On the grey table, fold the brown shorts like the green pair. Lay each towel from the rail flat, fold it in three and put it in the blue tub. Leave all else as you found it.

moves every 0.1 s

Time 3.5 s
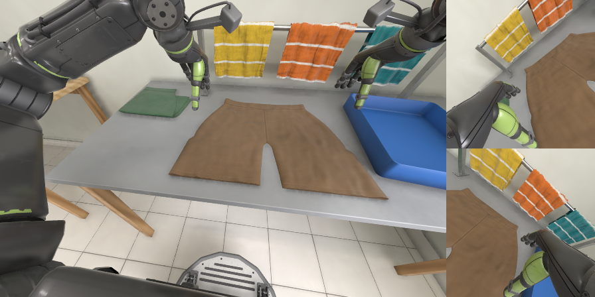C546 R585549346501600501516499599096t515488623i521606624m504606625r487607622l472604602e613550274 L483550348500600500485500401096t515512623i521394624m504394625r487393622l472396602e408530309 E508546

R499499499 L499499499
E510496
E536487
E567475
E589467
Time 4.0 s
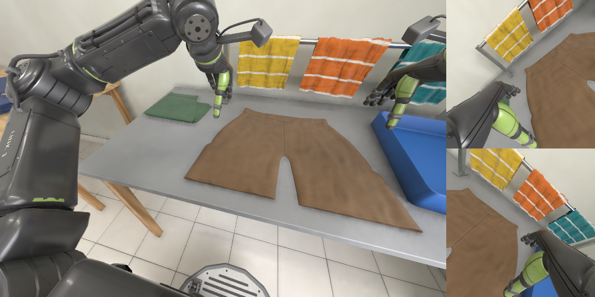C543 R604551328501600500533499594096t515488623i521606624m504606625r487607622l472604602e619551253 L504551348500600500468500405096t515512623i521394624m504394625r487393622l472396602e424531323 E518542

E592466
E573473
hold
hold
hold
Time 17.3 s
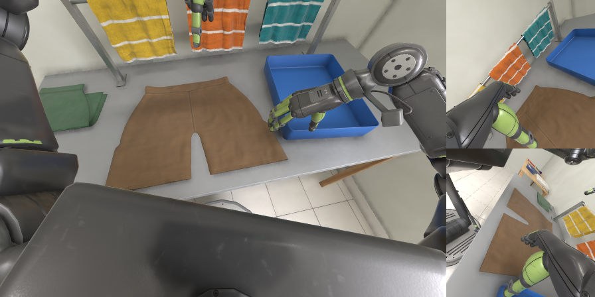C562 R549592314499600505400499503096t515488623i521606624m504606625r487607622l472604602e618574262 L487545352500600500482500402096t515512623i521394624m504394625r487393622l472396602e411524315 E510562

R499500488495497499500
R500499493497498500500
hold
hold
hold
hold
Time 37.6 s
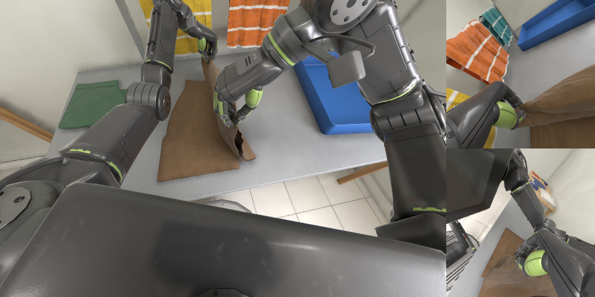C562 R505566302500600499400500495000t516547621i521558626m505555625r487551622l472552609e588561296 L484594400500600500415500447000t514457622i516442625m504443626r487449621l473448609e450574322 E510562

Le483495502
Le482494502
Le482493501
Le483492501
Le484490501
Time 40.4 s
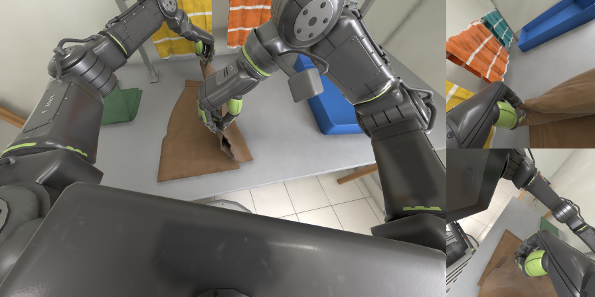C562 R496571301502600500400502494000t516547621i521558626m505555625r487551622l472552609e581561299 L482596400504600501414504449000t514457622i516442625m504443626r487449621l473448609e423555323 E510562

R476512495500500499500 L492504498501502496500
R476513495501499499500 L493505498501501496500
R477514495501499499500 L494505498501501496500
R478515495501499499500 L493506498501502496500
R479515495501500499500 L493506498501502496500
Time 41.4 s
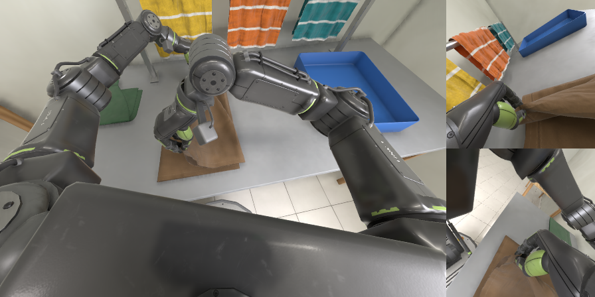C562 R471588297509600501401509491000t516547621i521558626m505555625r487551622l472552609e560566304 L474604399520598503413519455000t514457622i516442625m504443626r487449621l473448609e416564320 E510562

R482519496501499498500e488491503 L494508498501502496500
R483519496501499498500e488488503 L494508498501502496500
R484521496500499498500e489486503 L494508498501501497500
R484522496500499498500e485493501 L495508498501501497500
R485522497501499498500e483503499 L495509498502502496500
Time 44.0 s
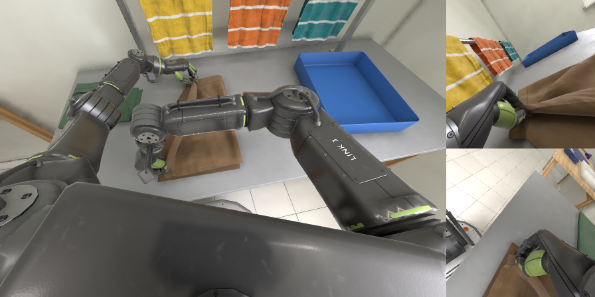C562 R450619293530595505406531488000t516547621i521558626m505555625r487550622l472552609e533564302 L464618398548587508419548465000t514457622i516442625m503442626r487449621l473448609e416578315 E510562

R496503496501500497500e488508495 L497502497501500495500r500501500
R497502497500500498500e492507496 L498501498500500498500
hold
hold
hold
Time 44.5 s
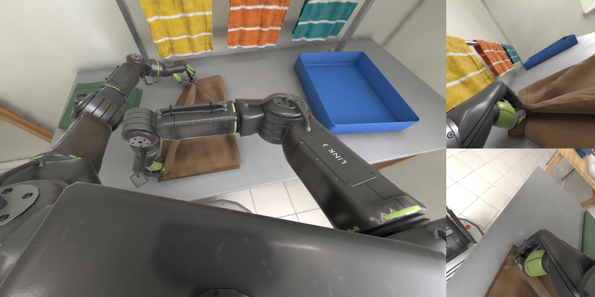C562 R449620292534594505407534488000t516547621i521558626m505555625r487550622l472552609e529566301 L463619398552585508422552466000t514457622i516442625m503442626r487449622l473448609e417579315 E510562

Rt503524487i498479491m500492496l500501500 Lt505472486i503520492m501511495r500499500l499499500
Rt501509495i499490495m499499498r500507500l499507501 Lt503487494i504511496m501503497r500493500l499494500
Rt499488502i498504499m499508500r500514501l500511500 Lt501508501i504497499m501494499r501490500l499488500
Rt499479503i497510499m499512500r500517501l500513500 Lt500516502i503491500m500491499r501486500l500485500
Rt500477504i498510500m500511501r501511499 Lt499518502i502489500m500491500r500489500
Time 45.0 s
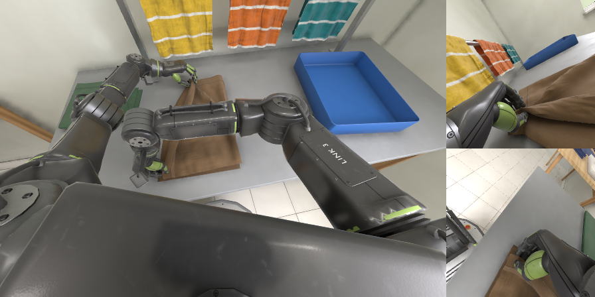C562 R448620292534594505407534488015t515533623i522563625m504564625r487565623l472564609e529566301 L463619398552585508422551465016t515467624i520437625m504435625r488436622l472434609e417579315 E510562

Rt500486502m500506501l501507500 Li501492500m500495500l501494500
Rt500496500i500502500m500501500r500501499 Lt500504500i501498500
hold
Rt500501500l500501500
L500498498t500499500
hold
L499498498
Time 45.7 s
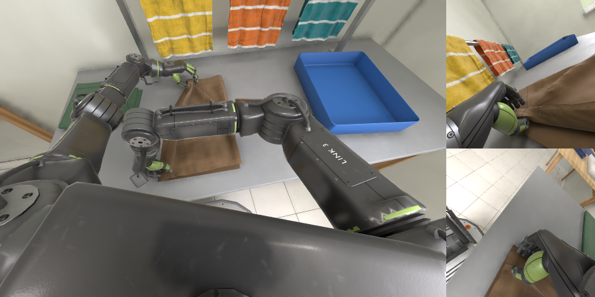C562 R449620292534594505407534488026t515526624i521567625m504567625r487568621l473569609e529566301 L463619398552585508421551465027t515474624i521433625m504432625r487432622l473431609e417579315 E510562

hold
L499498498
hold
hold
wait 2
R503492499500500502500t500490500i500511500m500510500r500511500l500511500 L492499496500499502500t500510500i500490500m500490500r500490500l500489500
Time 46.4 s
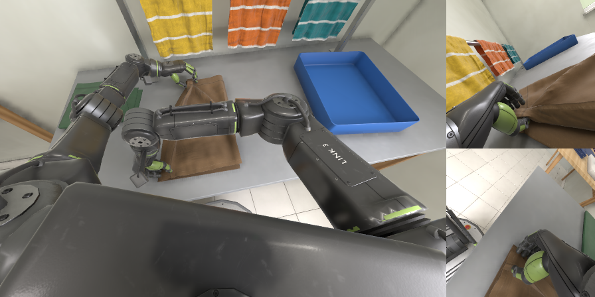C562 R449620292534594505407534488026t515526624i521567625m504567625r487568621l473569609e529566301 L463619398552585508422551465027t515474624i521433625m504432625r487432622l473431609e417579315 E510562

R505484499499500505500 L483500493499498504500
R508477500499500508500r500508500 L476500491498497506500
R512472502498500510500 L475499491497497508500
R518469504498502510500e534487509 L478496491496495509500
R524468505499505510500e539474510 L484491491496494510500e475487489
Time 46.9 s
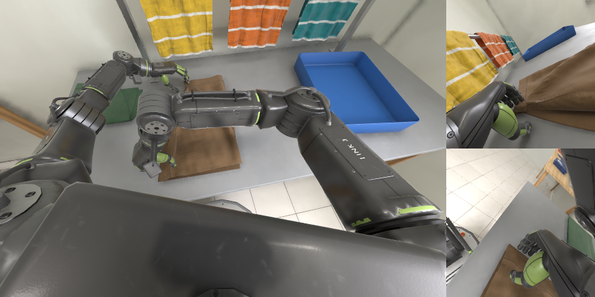C562 R453607293519598503403519488046t515516624i521578625m504577625r487578621l473580609e542563304 L450619394540591507418540458046t515484624i521423625m504422625r487422622l473420609e405577310 E510562

R530468508499506509500e544469507 L488484492496493510500
R534469510498506509500e548478502 L490479493496492509500
R536474512498506509500e550492498 L494479493496493509500
R537480513499507508500 L496480494496493509500
R536486513499508505500 L498483494497494507500
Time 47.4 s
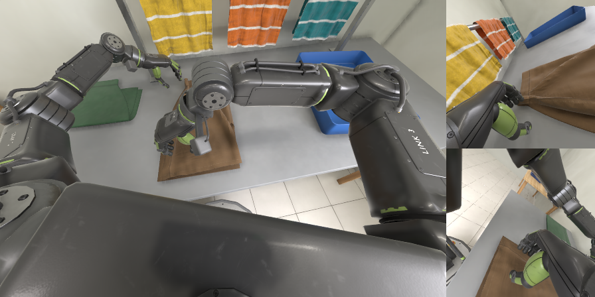C562 R471592299502600500400502500046t515516624i521578625m504577625r487578621l473580609e569553304 L444610391522597504419521445046t515484624i521423625m504422625r487422622l473420609e394568305 E510562

R534488513500510502500 L499481495498495505500
R534492514500511500500 L499486493498495504500
R534492516500511499500 L500486493499495503500
R535493518500511499500 L500486493499495503500
R535493519500511500500 L500486493499496504500e495488497
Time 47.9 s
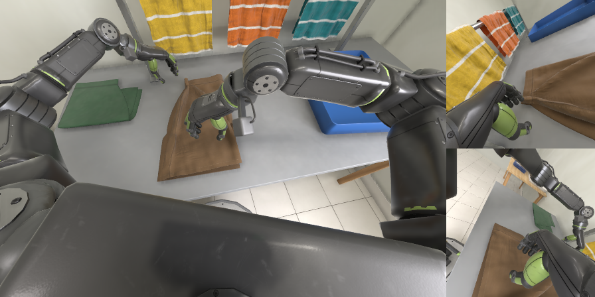C562 R490587308500600500402500520046t515516624i521578625m504577625r487578621l473580609e588552297 L443602388514599503424513436046t515484624i521423625m504422625r487422622l473420609e389562303 E510562

R536493520500511500500 L500486493499496504500
R536495521500511500500 L501487493499495504500
R536496522500511499500 L501489492499495504500
R536495524500511499500 L501487493499496503500
R536495525500511500500 L501488492499496503500
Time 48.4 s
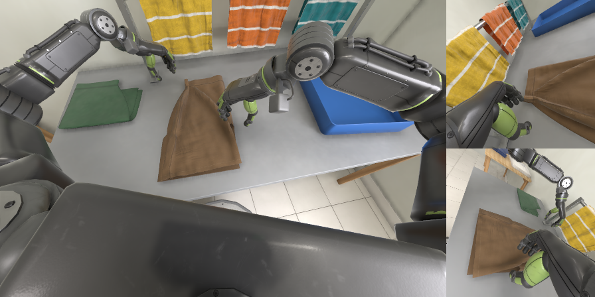C562 R510585320500600500409500541046t515516624i521578625m504577625r487578621l473580609e602552288 L442597385507600502429507430046t515484624i521423625m504422625r487422622l473420609e387558301 E510562

R537497526500510500500 L502489492499495504500
R535498525500510500500 L502490492499495504500
R531498522500509500500 L502492493499496503500
R524498517500507500500 L502494494499498502500
R517499512501505499500e505496495 L501495496499499502500
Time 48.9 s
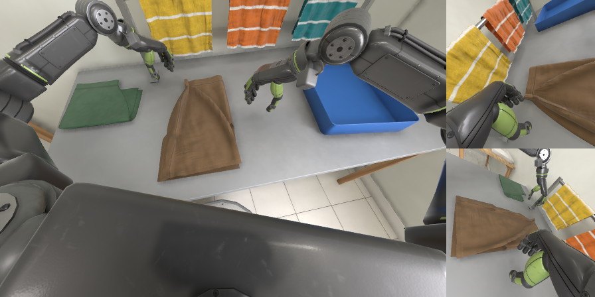C562 R527584333499600500417500556046t515516624i521578625m504577625r487578621l473580609e610553281 L443593381501600501435501424046t515484624i521423625m504422625r487422622l473420609e385556301 E510562

R509499506 L501497497499499501500
hold
R501499499500500500500
hold
L501498498
L503499494500503500500
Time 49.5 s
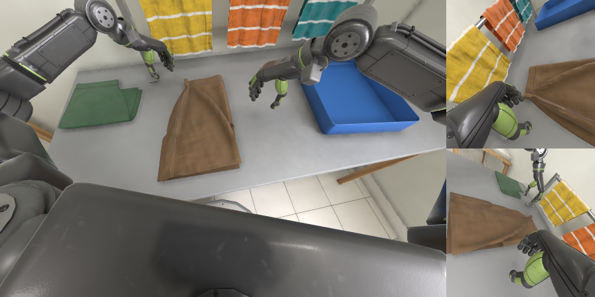C562 R530584334500600500418500558046t515516624i521578625m504577625r487578621l473580609e611551280 L443592380500600500435500424046t515484624i521423625m504422625r487422622l473420609e385555301 E510562

L505499489501506500500
L507501483501508500500
L509502478500511500500
L510505476500513500500
L510508475500514500500
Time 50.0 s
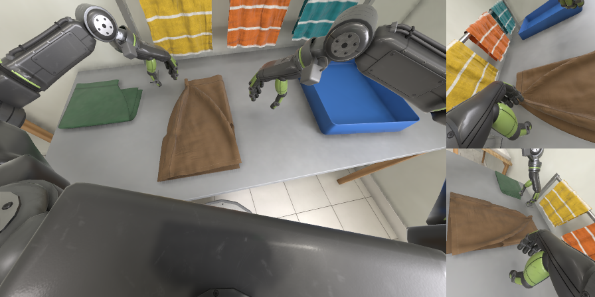C562 R530584334500600500418500558046t515516624i521578625m504577625r487578621l473580609e611551280 L447594370500600501421501439046t515484624i521423625m504422625r487422622l473420609e383556297 E510562

L510510475499515500500
L510512477499515500500e496502494
L509513478500515500500e496501494
L508515479500515500500
L507517481500514500500
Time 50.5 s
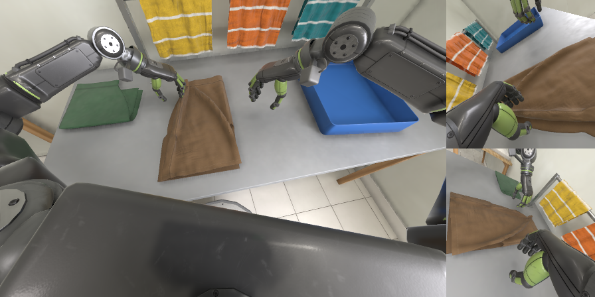C562 R530585334500600500418500558046t515516624i521578625m504577625r487578621l473580609e611552280 L452603358500600500407500464046t515484624i521423625m504422625r487422622l473420609e380558294 E510562

L507518482500513500500
R500499499 L506520484500512499500
L505521487500510500500
L503518490499507500500
L503513493500505500500
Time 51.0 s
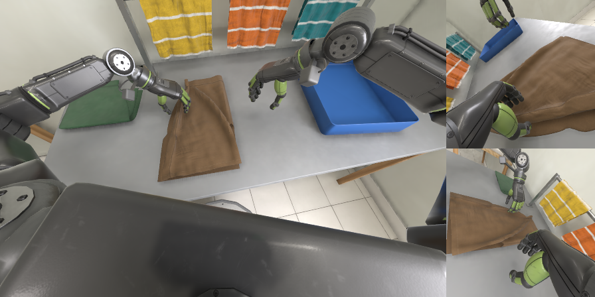C562 R529585334500600500418500558046t515516624i521578625m504577625r487578621l473580609e611552280 L454614351500600500402500481046t515484624i521423625m504422625r487422622l473420609e380562293 E510562

L502506497500503500500
hold
hold
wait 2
L500500499
L500502499
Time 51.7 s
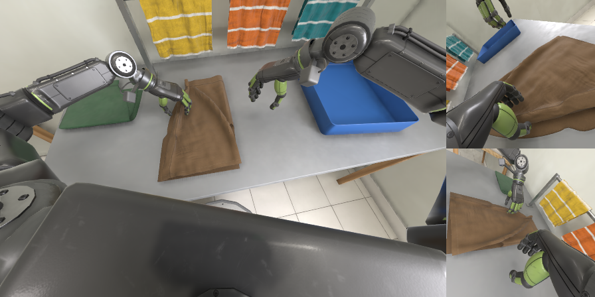C562 R529585334500600500418500558046t515516624i521578625m504577625r487578621l473580609e611552280 L454615351500600500401500483046t515484624i521423625m504422625r487422622l473420609e381563293 E510562

L500503499
L501504499
L501505499
L500505499
L500504499
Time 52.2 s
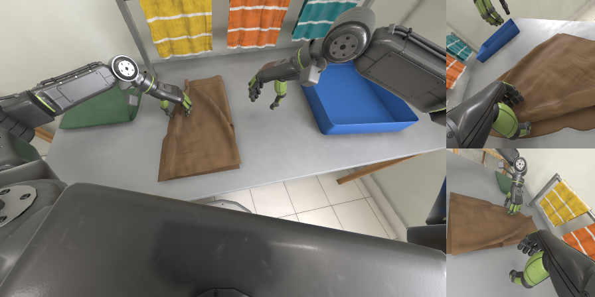C562 R529585334500600500418500558046t515516624i521578625m504577625r487578621l473580609e611552280 L454618351500600500401500483046t515484624i521423625m504422625r487422622l473420609e381564293 E510562

L501504499
L501504499
L501504499
L501503499
hold
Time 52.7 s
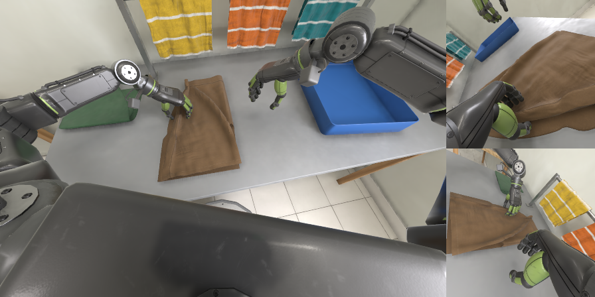C562 R529585334500600500418500558046t515516624i521578625m504577625r487578621l473580609e611552280 L454621351500600500401500483046t515484624i521423625m504422625r487422622l473420609e381565293 E510562

hold
Lt500498500i500501500m500501500r500502500
Lt500494500i500505500m500504500r500505500l500504500
L500499499t500495500r500505500
Lt500496500i500505500m500504500r500505500l500504500
Lt500497500i500505500m500504500r500506500l500504500
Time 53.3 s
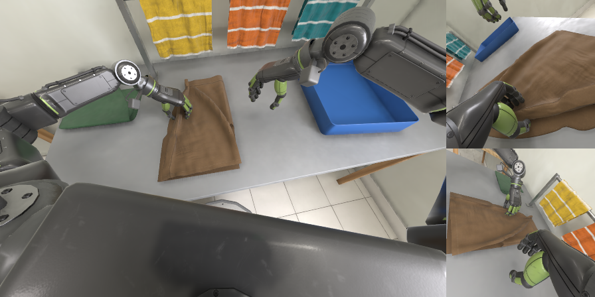C562 R529585334500600500418500558046t515516624i521578625m504577625r487578621l473580609e611552280 L454621351500600500401500483037t515479624i521428625m504426625r487427622l473424609e381565293 E510562

Lt500497500i500505500m500504500r500506500l500504500
Lt500497500i500505500m500504500r500506500l500504500
Lt500497500i500505500m500504500r500506500l500504500
Lt500496500i500505500m500504500r500506500l500505500
Lt500496500i500505500m500504500r500506500l500505500
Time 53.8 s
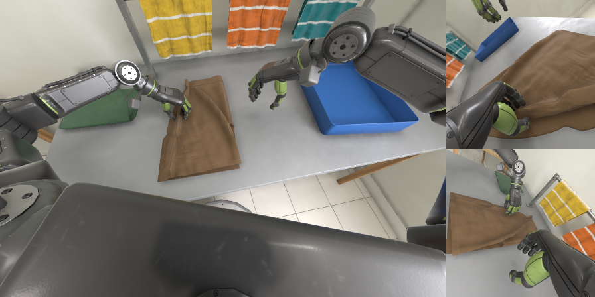C562 R529585334500600500418500558046t515516624i521578625m504577625r487578621l473580609e611552280 L454621351500600500401500483025t515474624i521436625m504433625r487437622l472430609e381565293 E510562

Lt500496500i500505500m500504500r500506500l500505500
Lt500496500i500505500m500504500r500506500l500505500
Lt500496500i500505500m500504500r500506500l500506500
Lt500496500i500505500m500504500r500506500l500506500
Lt500496500i500505500m500504500r500506499l500506500
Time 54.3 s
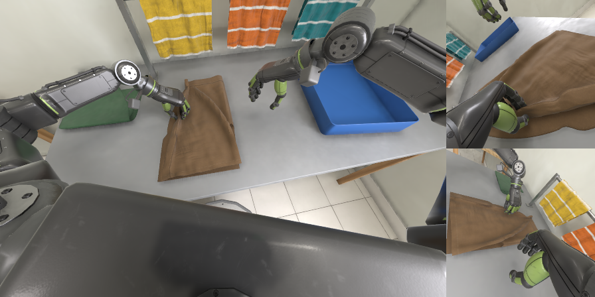C562 R529585334500600500418500558046t515516624i521578625m504577625r487578621l473580609e611552280 L454621351500600500401500483013t516468624i521443626m504439625r487446622l472439609e381565293 E510562

Lt499496500i500506500m500504500r500506499l500506500
Lt499495500i500506500m500504500r500505500l500506500
Lt500495500i500506499m500504500l500506500
Lt500495500i499505498m500504500l500506500
Lt500494500m500505500
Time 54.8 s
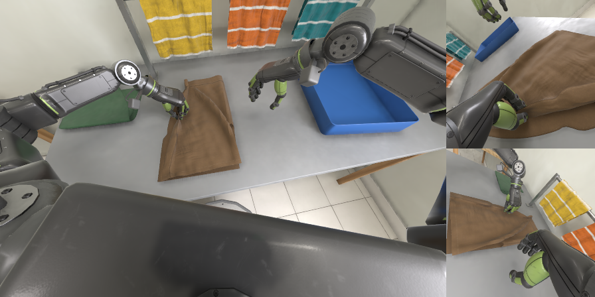C562 R529585334500600500418500558046t515516624i521578625m504577625r487578621l473580609e611552280 L454621351500600500401500483002t515464625i522449626m504445625r487453622l472448610e381565293 E510562

Lt500493499m500505500
Lt500495499i500504499m500505500
Lt501497499i500501500m500506500
Lt501488496i499505498m500503498
Lt503472489i498513494m500506496
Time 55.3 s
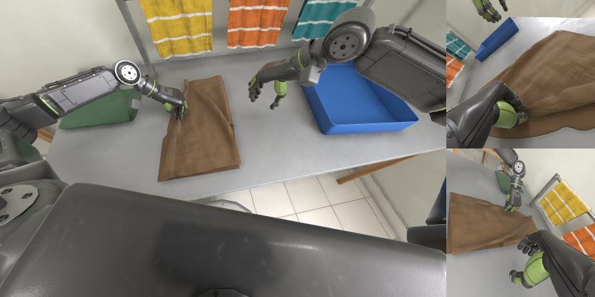C562 R529585334500600500418500558046t515516624i521578625m504577625r487578621l473580609e611552280 L454621351500600500401500483000t515465626i521450626m504450626r487453622l472451610e381565293 E510562

Lt505459480i498519491m501510494
Lt506456478i498520490m501511494
hold
hold
hold
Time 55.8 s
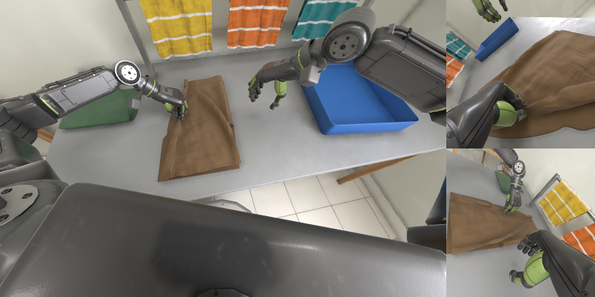C562 R529585334500600500418500558046t515516624i521578625m504577625r487578621l473580609e611552280 L454621351500600500401500483000t515458625i523447627m503449626r487453622l472451610e381565293 E510562

L500498499m502511494
hold
L499499499m501512494
hold
hold
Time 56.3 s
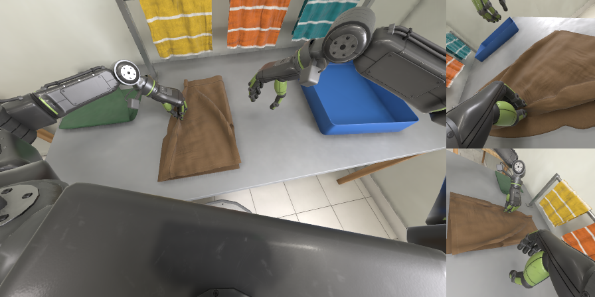C562 R529585334500600500418500558046t515516624i521578625m504577625r487578621l473580609e611552280 L454621351500600500401500483000t515457625i523446627m502451625r487453622l472451610e381565293 E510562

Li496525488
Lt505462479
L500499498
hold
L499498499i497526488
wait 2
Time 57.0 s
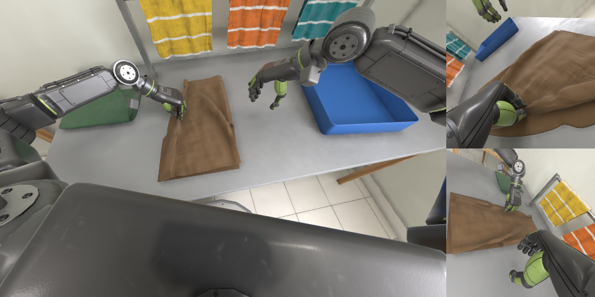C562 R529585334500600500418500558046t515516624i521578625m504577625r487578621l473580609e611552280 L453621351500600500401500483000t515457625i522446627m502451625r487453622l472451610e381565293 E510562

Lt505462479
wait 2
L499498499501500498500
L497497498501500496500
L495496497501500494500
L493496498502500492500
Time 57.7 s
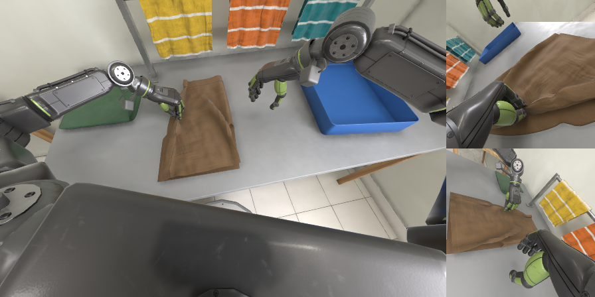C562 R529585334500600500418500558046t515516624i521578625m504577625r487578621l473580609e611552280 L452620350508600501402508484000t515457625i522446627m502451625r487453622l472451610e379565291 E510562

L492496498502500490500
L492496498502500489500
L491497498502500489500
L492498498502500489500
L492499498502500489500
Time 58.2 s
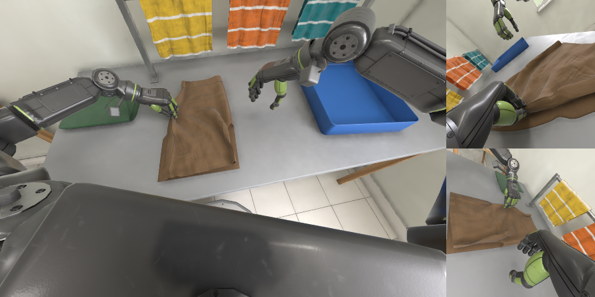C562 R529585335500600500418500558046t515516624i521578625m504577625r487578621l473580609e611552280 L448619350528596505405528484000t515457625i522446627m502451625r487453622l472451610e375565284 E510562

L492500498502500489500
L493500498502500489500
L493501498502500489500
L494502498502500490500
L495502498501500491500
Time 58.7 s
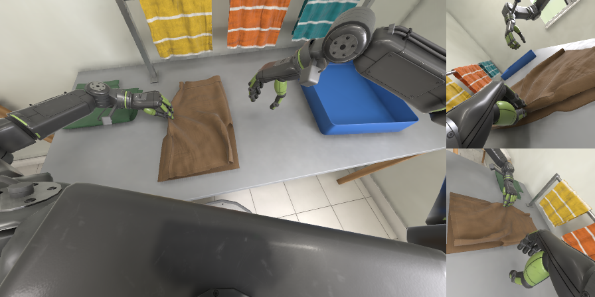C562 R529585335500600500418500558046t515516624i521578625m504577625r487578621l473580609e611552280 L444619350547588508413548486000t515457625i522446627m502451625r487453622l472451610e374567280 E510562

L497501499501500493500
L498500499501500495500t505462479
L499499499
hold
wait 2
Lt503474487i497518492m503505496r500495500l500496500
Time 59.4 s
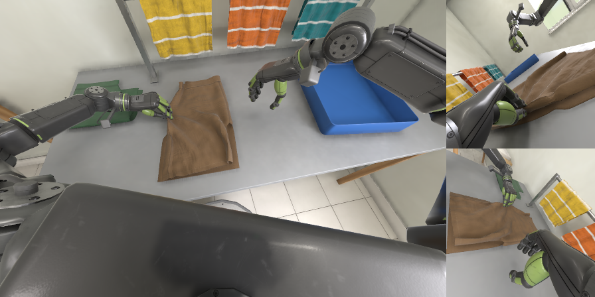C562 R529585335500600500418500558046t515516624i521578625m504577625r487578621l473580609e611552280 L443620350552585509416553486000t515457625i522445627m502451625r487453622l472451610e374568279 E510562

Lt501497496i499500498m502493499r500487500l499489500
Lt501513500i500495498m501485501r500484500l499481501
L500499499t502517501i503489499m501487500r501490500l500486500
Lt501518501i502488499m501489500r500492500l501493499
Lt500507500i501493500m501496499l501498499
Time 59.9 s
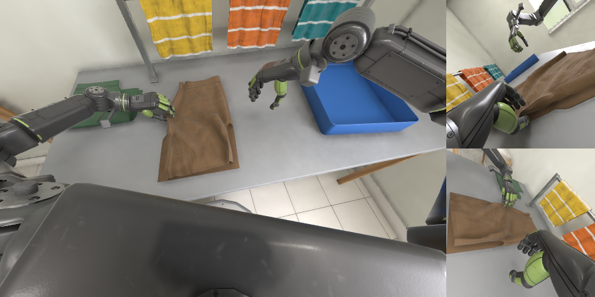C562 R529585335500600500418500558046t515516624i521578625m504577625r487578621l473580609e611552280 L443620350552585509416553486025t515473624i521434625m504434625r487436622l472433609e374568279 E510562

Lt500501500i500499500m500499500
hold
L501499499
hold
hold
L501499499
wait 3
L494499497500500501500t500509500i500491500m500491500r500491500l500490500
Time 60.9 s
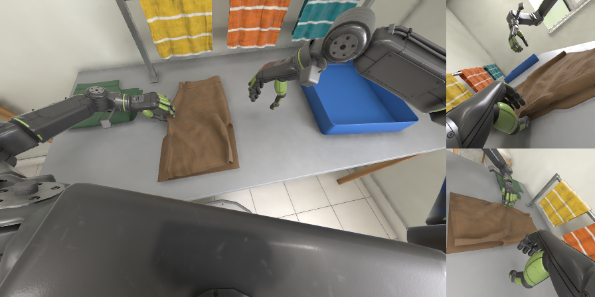C562 R529585335500600500418500558046t515516624i521578625m504577625r487578621l473580609e611552280 L443620350552585509416553486024t515473625i521434625m504434625r487433622l472432609e374569279 E510562

L487498496500500502500
L481497496500500504500
L479496495499499506500
L483491496497496508500
L488485497495494510500
